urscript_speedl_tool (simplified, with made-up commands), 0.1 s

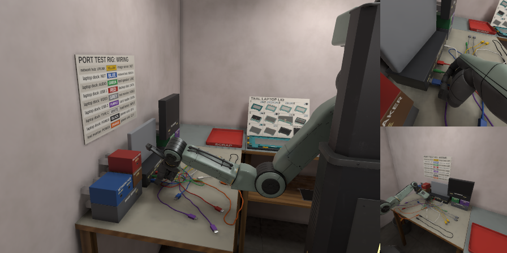R -133 528 975, -46 89 5, 30 10 95, 0, tips 22 45 129, 25 63 131, 8 54 76, -13 52 68. Base. Camera 545, 0 27 96, 100 -1 0

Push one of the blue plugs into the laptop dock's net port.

speedl(in_tool([0.044, -0.007, 0.009, -0.26, -0.01, -0.03]), a=5)
rq_move(254)
set_thumb([0.011, 0.061, -0.039])
set_index([0.022, -0.060, -0.039])
set_middle([0.000, 0.000, 0.000])
set_ring([0.000, 0.000, 0.000])
set_base([0.000, 0.000, 0.00])
